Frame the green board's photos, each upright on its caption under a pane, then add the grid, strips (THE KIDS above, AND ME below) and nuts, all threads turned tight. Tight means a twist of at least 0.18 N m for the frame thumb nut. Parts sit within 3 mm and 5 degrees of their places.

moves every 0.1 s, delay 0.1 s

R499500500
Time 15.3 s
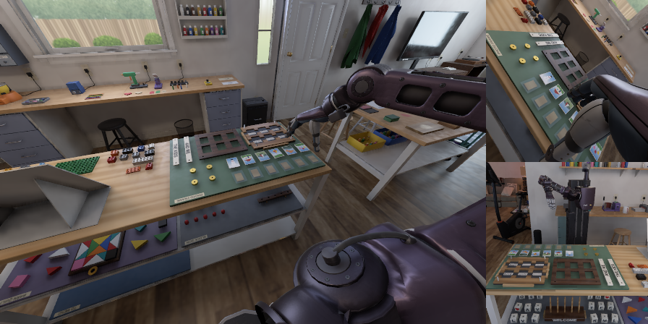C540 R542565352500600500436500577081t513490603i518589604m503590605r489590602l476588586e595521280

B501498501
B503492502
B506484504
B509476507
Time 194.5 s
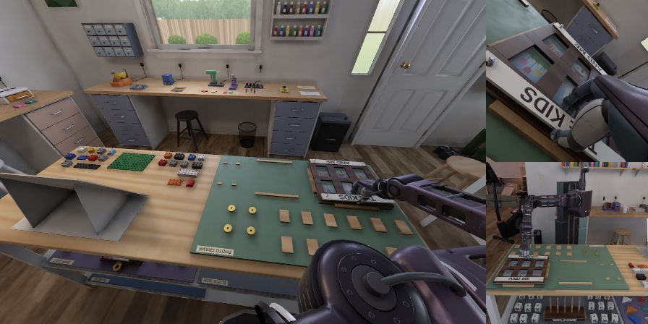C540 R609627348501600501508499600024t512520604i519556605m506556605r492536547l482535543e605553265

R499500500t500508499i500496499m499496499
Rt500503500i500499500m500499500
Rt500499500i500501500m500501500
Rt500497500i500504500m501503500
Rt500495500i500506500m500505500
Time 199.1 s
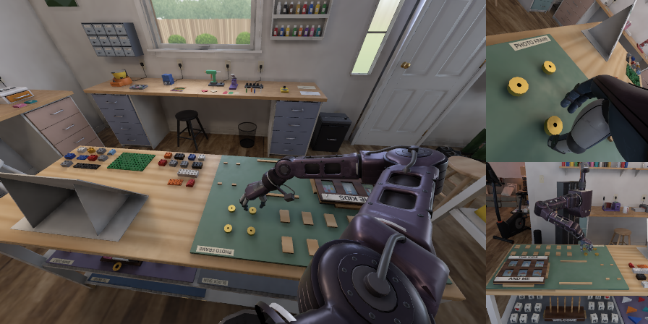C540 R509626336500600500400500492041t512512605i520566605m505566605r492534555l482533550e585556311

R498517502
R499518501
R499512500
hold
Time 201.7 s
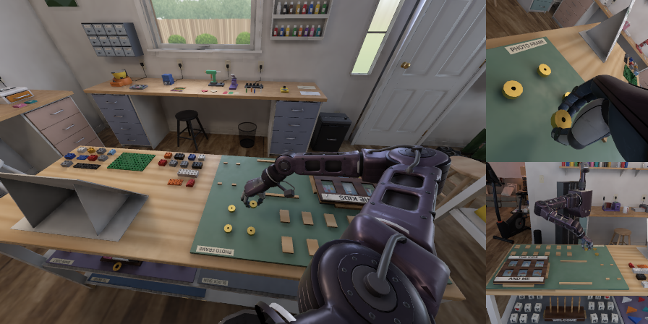C540 R508619337500600500400500492020t513522604i520556605m505555605r492534550l482533545e586555309

R499487499
hold
Rr499501499l500501499
hold
hold
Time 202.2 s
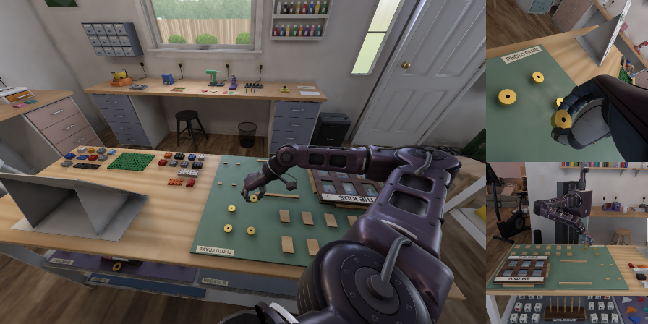C540 R508614337500600500400500492020t513522604i520556605m505555605r492535548l482535543e587555309

B495497498
Rr500501499 B488493495
B478487490
B469482486
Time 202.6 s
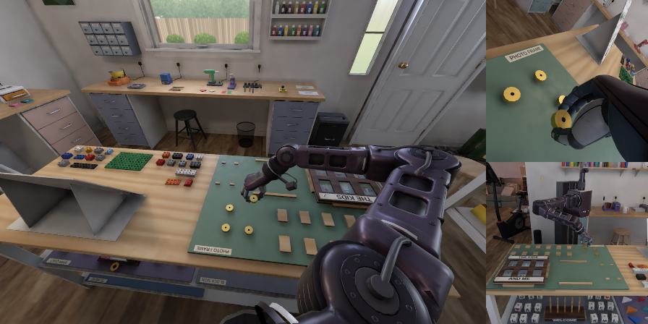C540 R509614336501600500400501492020t513522604i520556605m505555605r491535547l482535543e588555308

B461477483
B455474480
R500499498 B449471478
B444469476
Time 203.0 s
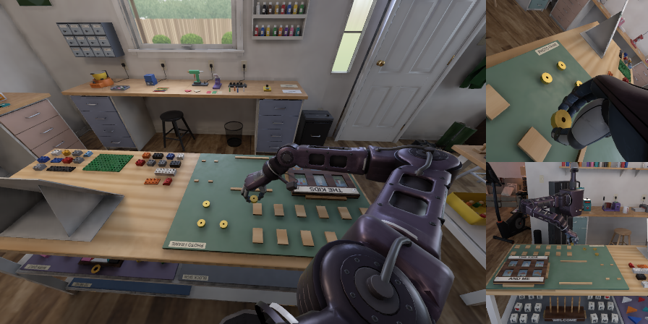C540 R509614336500600500400500492020t513522604i520556605m505555605r491536547l482535543e587555308

B441467474
B439465473
B438464472
B439465473
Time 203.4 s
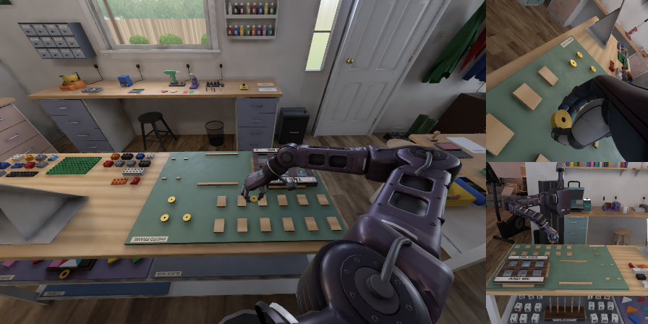C540 R508614336500600500400500492020t513522604i520556605m505555605r491536547l482535543e587555309

B441467474
B446470477
B450472478
B457476481
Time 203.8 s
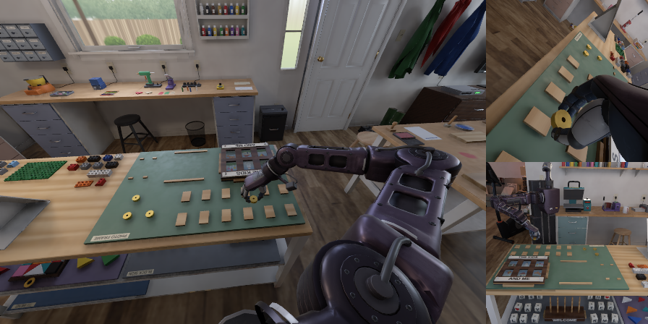C540 R508614336500600500400500492020t513522604i520556605m505555605r491536547l482535543e586555309

B464479484
B473484488
B482489492
B490494496
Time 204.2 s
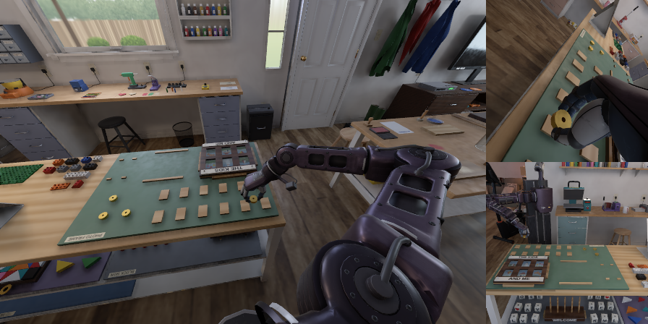C540 R508614337500600500400500492020t513522604i520556605m505555605r491536547l482535543e585555309

hold
hold
hold
hold
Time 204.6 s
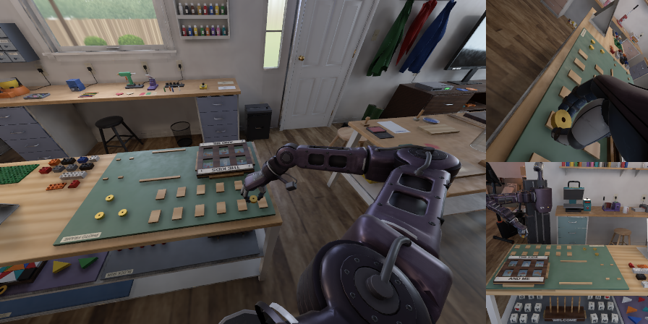C540 R508614336500600500400500492020t513522604i520556605m505555605r491536547l482535543e587555309

hold
R499499510500503500500
R498499523500506500500
R498500539500510500500
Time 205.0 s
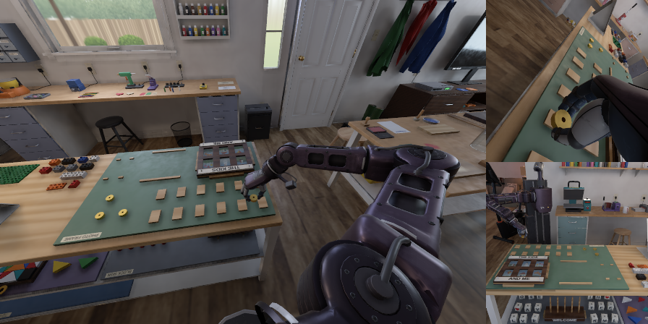C540 R508614341500600500400500495020t513522604i520556605m505555605r491536547l482535543e585555310

R498500550500514500500
R498500556500516500500
R497499558501516500500
R497499558501516500500
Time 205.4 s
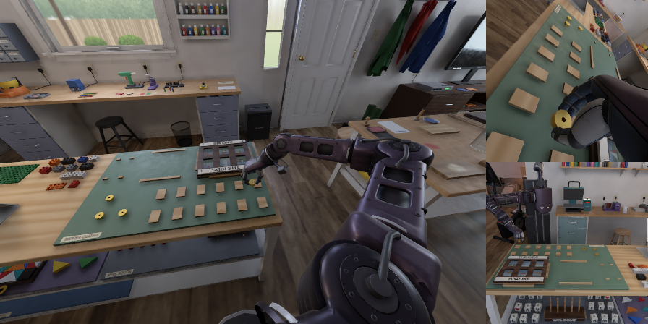C540 R507614361500600499401500515020t513522604i520556605m505555605r491536547l482535543e578555317

R498499558501516500500
R498500557501516500500
R498500556501515499500
R498504546501513499500e469502518
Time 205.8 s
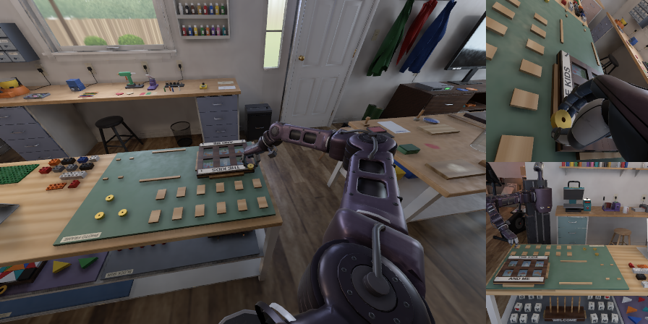C540 R506614384500600499406500535020t513522604i520556605m505555605r491536547l482535543e566556326

R498508533501509500500e473503515
R499506518501505500500
hold
hold
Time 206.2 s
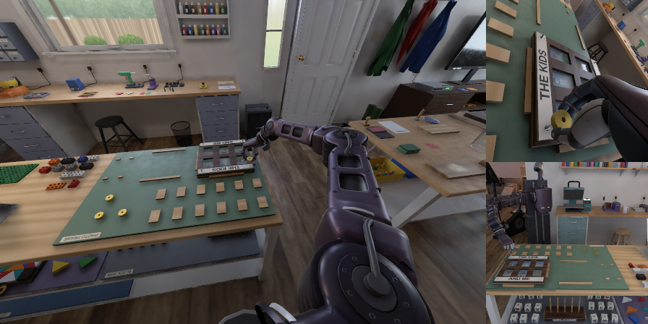C540 R506616393500600499410500543020t513522604i520556605m505555605r491536547l482535543e559556329

hold
hold
R499505499
R499510499501501500500
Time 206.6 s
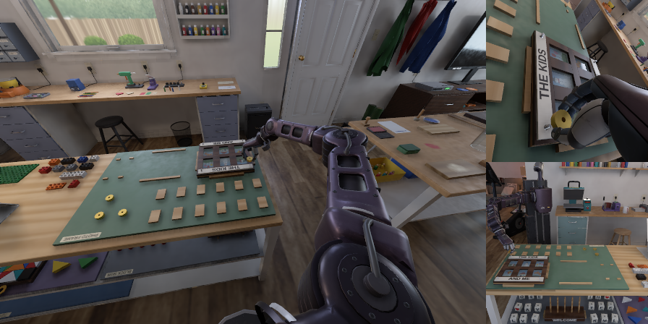C540 R506617394500600500410500543020t513522604i520556605m505555605r491536547l482535543e559557329

R499511499
R499508499
R499506499
R499505498
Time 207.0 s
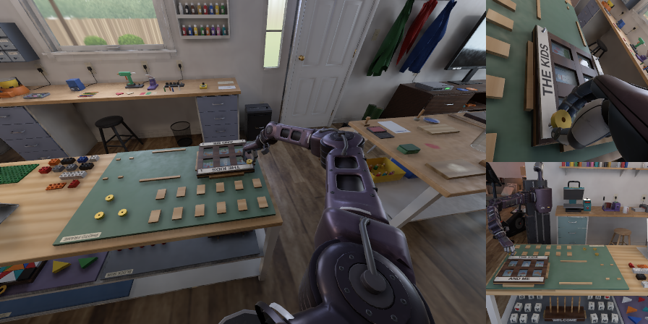C540 R506621394500600501410500544020t513522604i520556605m505555605r491536547l482535543e558558329

R499504498
R500503498
R500503499
hold
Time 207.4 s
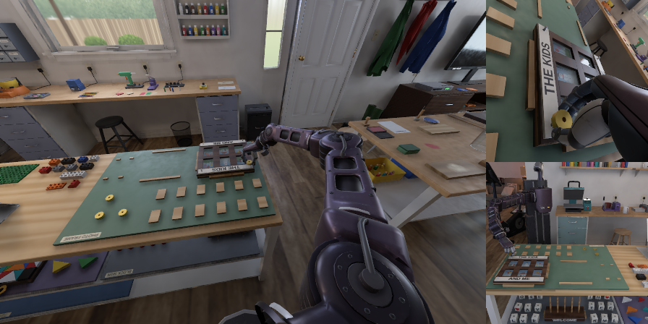C540 R506622394500600501410500544020t512522604i520556605m505555605r491536547l482535543e558559330

hold
hold
R499500499
R500502499
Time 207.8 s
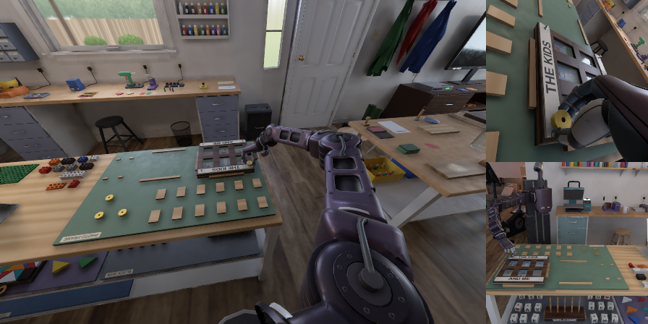C540 R506623394500600501410500544020t513522604i520555605m505555605r491536547l482535543e558559330

R500502499500504500500
R500501499500509500500
R500500499500519499500
R500500499500528499500
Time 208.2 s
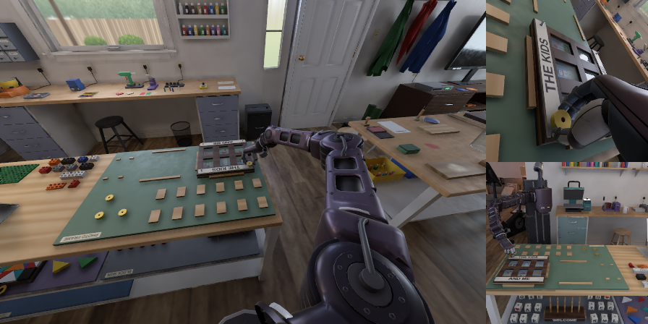C540 R506623394500600500416500555020t513522604i520555605m505554605r491536547l482535543e559558329

R499500499500534500500
R499500499500535501500
R499500499500535501500
R499500499500538500500
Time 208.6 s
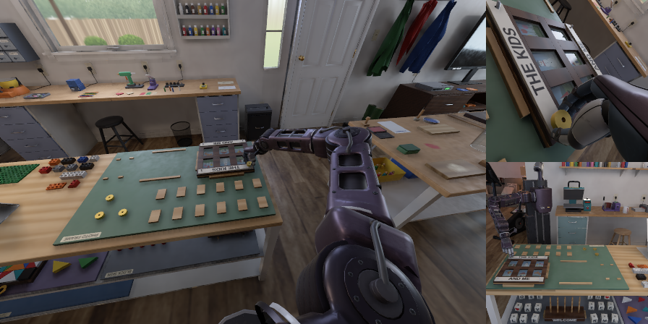C540 R506623394500600500449500586020t512522604i520555605m505555605r491536547l482535543e561554329

R499500499500543500500
R499500500501548500500
R499500500501550501500e472500512
R499500500500550500500
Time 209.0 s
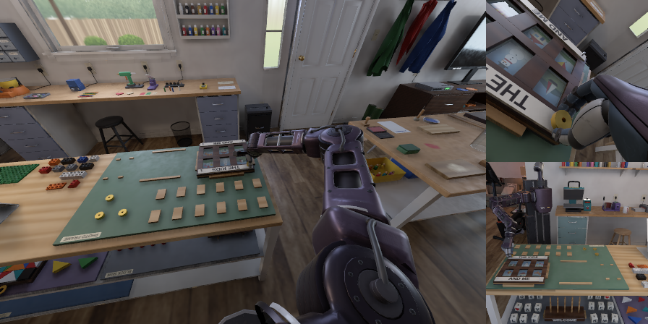C540 R506624394500600500508500600020t511522604i520555605m505555605r491536547l482535543e554554331

R499500500500550500500i500495499
R499500500500541500500
R499500499500524500500
hold
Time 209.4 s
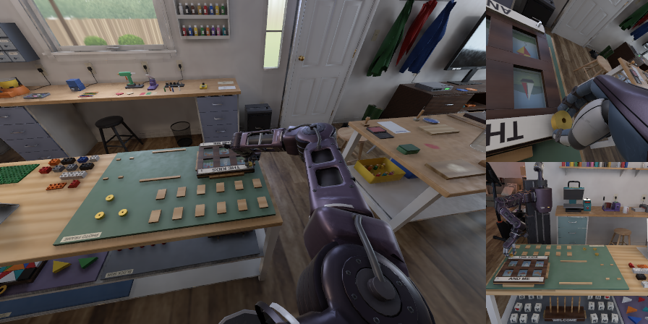C540 R506624394500600501558500582020t510522604i520554605m505555605r491536547l482535543e543556335

Rt505513497
hold
Rt504510497i499496499m500496498
R501499502500498500500t501504499i500499499m500498499
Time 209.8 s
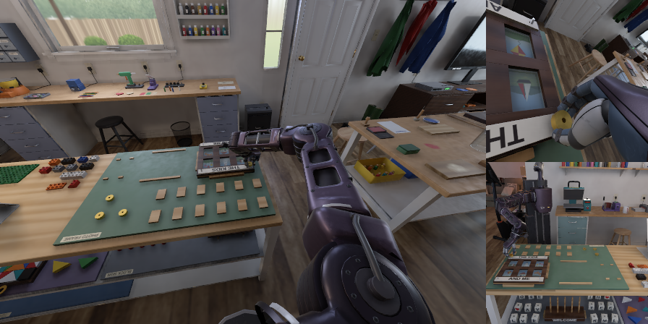C540 R506624394500600501559500581020t511522604i520555605m505555605r491536547l482535543e542556335

R501498505500496500500t499499500i500501500m500501500
R495498511500496500500t499498500i500503500m500503500
R486499515500496500500t500499500i500504501m500504501
R481500505500495500500i500503500m500503500
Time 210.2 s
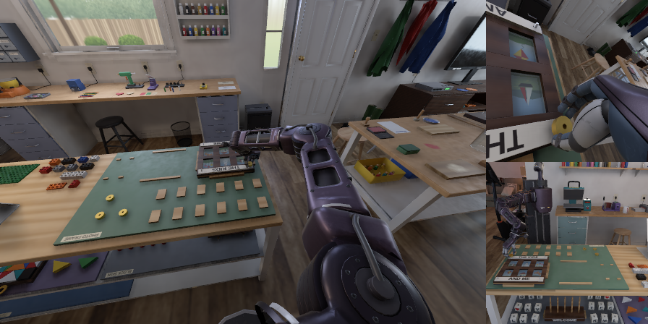C540 R504623397500600501554499584029t508515605i520557605m505557605r491536547l482535543e540556335

R485500489500495500500t502503500e499495500
R508499476500495500500t502502500i500501500m500501500r500500503l500499501
R531498473500495500500r500499503l500498505
R536500487499496500500t502501500
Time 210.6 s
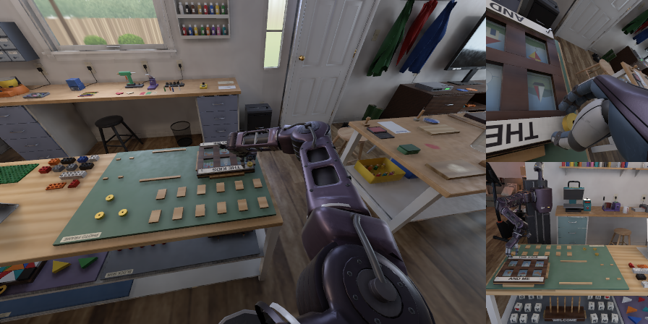C540 R506623391500600501548499588031t511518605i521560605m506563606r492535549l482534545e547554333

R523500505499496500500r500498503
R492499519500495500500
R467500522500495500500r500499503l501500501
R463500508500495500500l501500501
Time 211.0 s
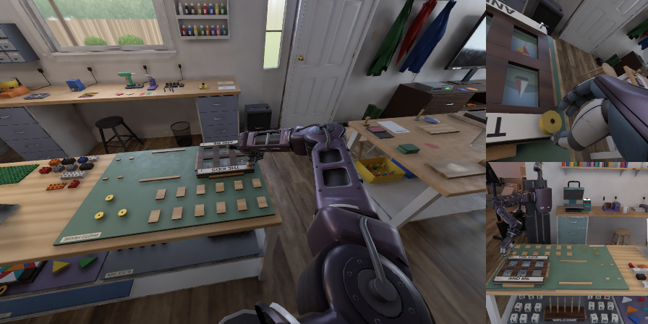C540 R503623397500600500542500591032t508514605i520559605m505559605r492533553l482533548e545555334

R476499491500495500500t507506500r500500502
R509500479500496500500t503503500l500500501e522494495
R534499477501496501500r500500501l500500501
R538499492500496500500r500500501
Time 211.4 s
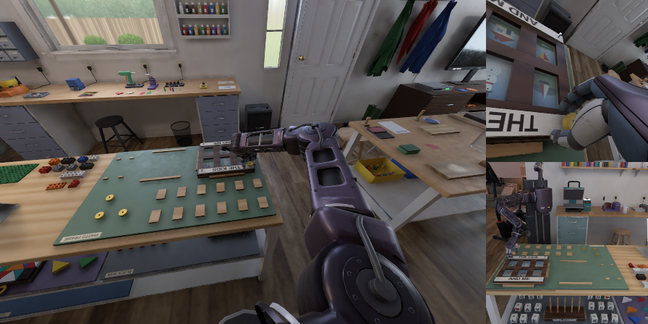C540 R506624391500600501537500593030t513519605i521560606m506563606r492533554l482533549e550554332

R523500508500495500500i499499500m499495499
R490499519500495500500i499497500m500499500
R464500518500495500500
R462499503500495500500
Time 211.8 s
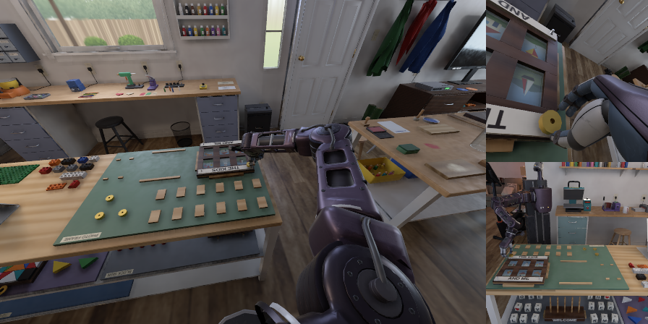C540 R506624396500600500530500595033t505513605i520559606m505559605r492533555l482533550e548555333

R476499488501495500500t508507500
R511500480500496500500i500501500e522495494
R537499482500496500500t501501500
R538499497500496500500r500501501
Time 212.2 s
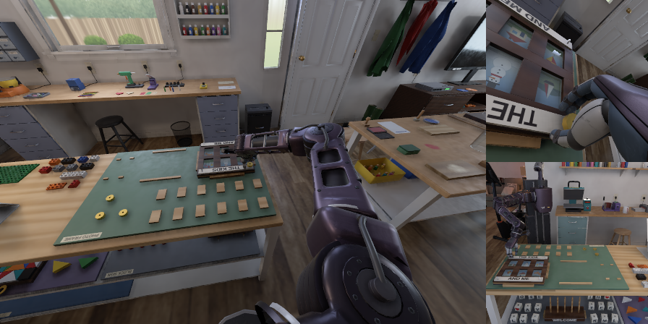C540 R506624391500600500524500597030t513520605i521561606m506563606r492533555l482533550e553554331

R521500511500495500500m499496499
R487499518500495500500i499497500
R461500514500495500500i500499500
R461500498500496500500t500501500
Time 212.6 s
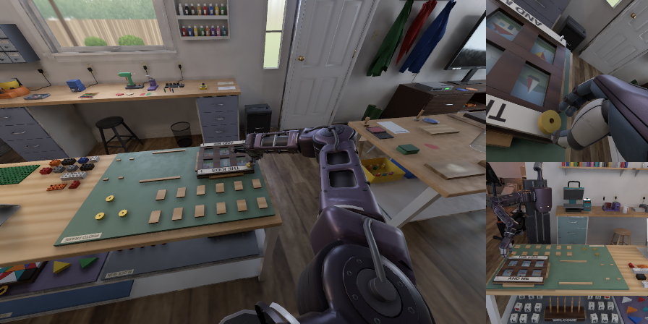C540 R505625396500600500518500598034t505513605i520559606m505559605r492534556l482533550e550555333

R478499485501495500500t509507500
R514500482500496500500
R539499488500496500500t501501500
R538499502500495500500
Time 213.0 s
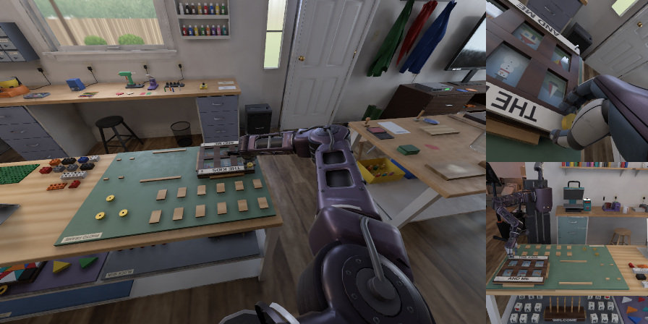C540 R507625391500600500511500599029t513520605i521561606m506562606r492534556l482533550e556555330

R519499513500495500500
R485499515500495500500
R459500509500496500500e467498513
R462500494500495500500e477495509
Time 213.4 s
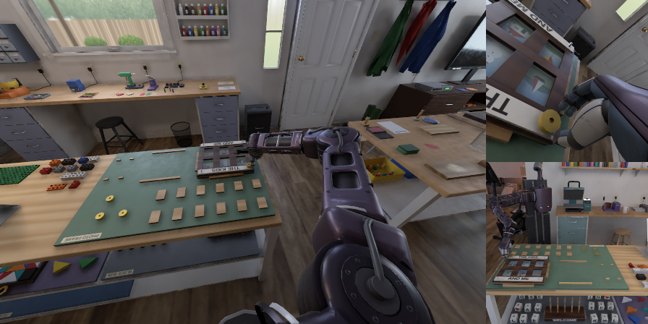C540 R505625396500600500505500600033t505513605i520559606m505559605r492534556l482533550e552555332

R480498483501495500500t508507500e499496500
R516499483500496500500
R540499492500496500500t501501500
R537500507500495500500
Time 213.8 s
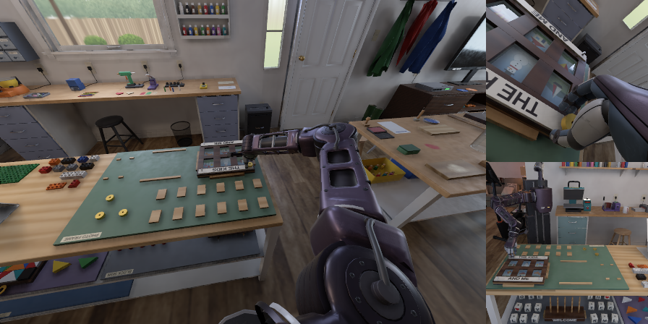C540 R507624391500600500498500600029t513520605i521561606m506563606r492534556l482533550e558554330

R517500516500495500500i499498499
R483499513500496500500
R459499503500496500500
R464499489500495500500
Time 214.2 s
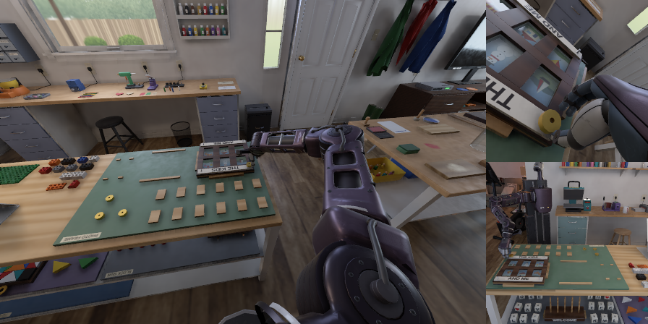C540 R505624396500600500492500600033t505513605i520559605m505559605r492534556l482533550e554554331

R481499481501495500500t508507500e501497500
R508500485501496500500e517495494
R521499493500496500500t500501500e520498491
R519499499500497500500
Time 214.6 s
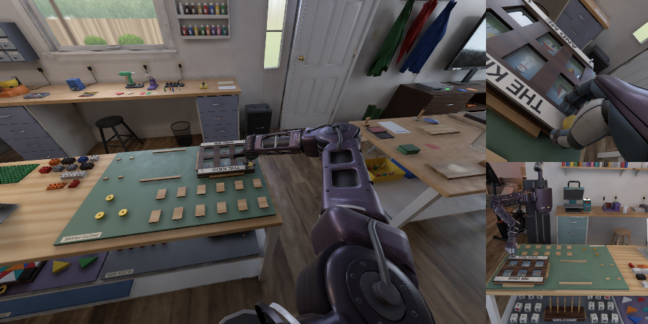C540 R504624391500600501485499599029t513520605i520559605m506563606r492534556l482533550e558553330

hold
Rm499494498
hold
Rm500494498
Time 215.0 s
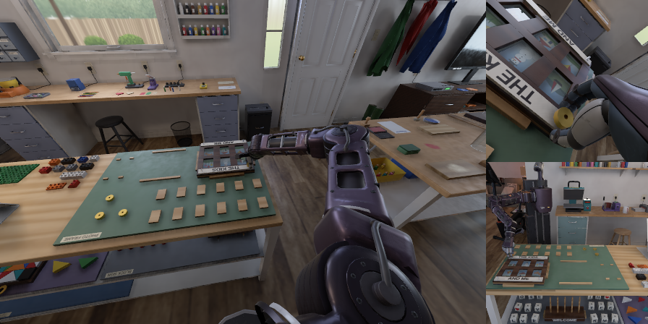C540 R506624391500600501484499599030t513519605i520561605m505563606r492534556l482533550e560554329

R506500498500499500500i499497500m500494498
R517500498500498500500m500493498
R521500503499497500500i499496500
R513500513499496500500
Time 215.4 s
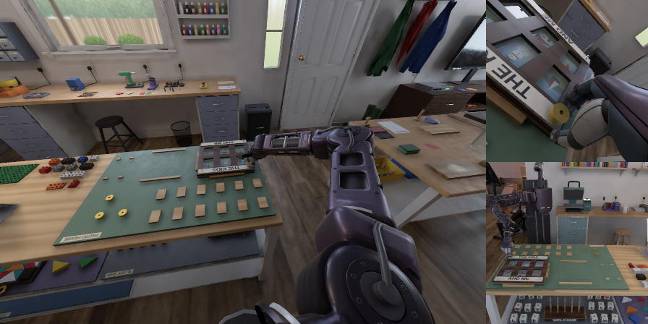C540 R511624392500600500481500598028t512519605i520563606m505556604r492534556l482533550e563554327

R492499515500495500500i499493499m500502501
R466499504501495500500i500499500
R460499490500495500500i501501500m500503501
R476499479500495500500t503503499
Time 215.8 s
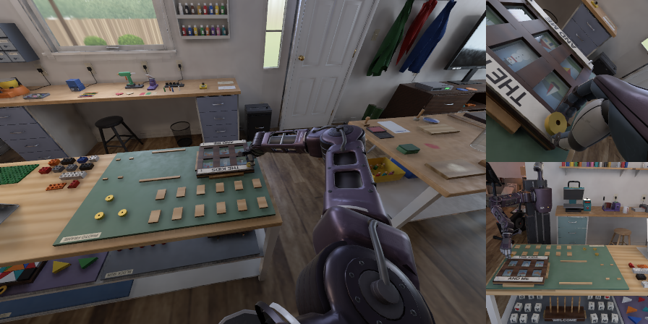C540 R502624394500600500474500597030t509515605i520558605m505558605r492534556l482533550e556554330

R504499483500495500500t504505499
R533499496500496500500i500501500e526497489
R539499511500496500500e518497492
R525501520500496499500t500499500
